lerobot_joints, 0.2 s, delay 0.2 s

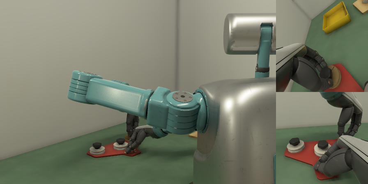R joints 82 -19 -91 73 26 -55 115, 458 313 18, -7 66 -75, 99 10 0, 0, tips 18 42 124, 17 50 125, 6 45 63. L joints 119 56 -119 96 91 -38 11, 594 274 43, 1 0 -100, -87 49 -1, 30, tips 15 -24 125, 24 -70 125, 6 -68 125. Torso joints 223. Base. Camera -842 562 550, 95 -21 -23, -22 -98 -1
{"right_j1.pos": 81.5, "right_j2.pos": -18.7, "right_j3.pos": -91.3, "right_j4.pos": 73.0, "right_j5.pos": 26.4, "right_j6.pos": -54.7, "right_j7.pos": 115.5, "right_grip.pos": 0, "right_thumb_x.pos": 17.9, "right_thumb_y.pos": 42.2, "right_thumb_z.pos": 123.8, "right_index_x.pos": 17.1, "right_index_y.pos": 49.9, "right_index_z.pos": 125.2, "right_middle_x.pos": 6.3, "right_middle_y.pos": 45.0, "right_middle_z.pos": 62.8, "left_j1.pos": 119.0, "left_j2.pos": 56.3, "left_j3.pos": -118.6, "left_j4.pos": 96.3, "left_j5.pos": 91.1, "left_j6.pos": -38.1, "left_j7.pos": 11.1, "left_grip.pos": 31, "left_thumb_x.pos": 15.5, "left_thumb_y.pos": -24.1, "left_thumb_z.pos": 124.9, "left_index_x.pos": 23.5, "left_index_y.pos": -69.9, "left_index_z.pos": 125.1, "left_middle_x.pos": 5.9, "left_middle_y.pos": -68.5, "left_middle_z.pos": 125.3, "t1.pos": 223.4, "forward.pos": 0.0, "left.pos": 0.0, "turn_left.pos": 0.0}

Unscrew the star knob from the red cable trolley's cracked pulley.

{"right_j1.pos": 81.2, "right_j2.pos": -18.9, "right_j3.pos": -91.7, "right_j4.pos": 72.2, "right_j5.pos": 26.6, "right_j6.pos": -54.5, "right_j7.pos": 115.3, "right_grip.pos": 0, "right_thumb_x.pos": 20.2, "right_thumb_y.pos": 74.9, "right_thumb_z.pos": 106.2, "right_index_x.pos": 24.6, "right_index_y.pos": 15.9, "right_index_z.pos": 104.7, "right_middle_x.pos": 6.3, "right_middle_y.pos": 45.1, "right_middle_z.pos": 62.7, "left_j1.pos": 118.1, "left_j2.pos": 56.3, "left_j3.pos": -117.7, "left_j4.pos": 95.0, "left_j5.pos": 94.1, "left_j6.pos": -38.2, "left_j7.pos": 6.2, "left_grip.pos": 28, "left_thumb_x.pos": 15.4, "left_thumb_y.pos": -26.5, "left_thumb_z.pos": 124.3, "left_index_x.pos": 23.5, "left_index_y.pos": -64.8, "left_index_z.pos": 125.1, "left_middle_x.pos": 6.0, "left_middle_y.pos": -64.3, "left_middle_z.pos": 124.7, "t1.pos": 223.1, "forward.pos": 0.0, "left.pos": 0.0, "turn_left.pos": 0.0}
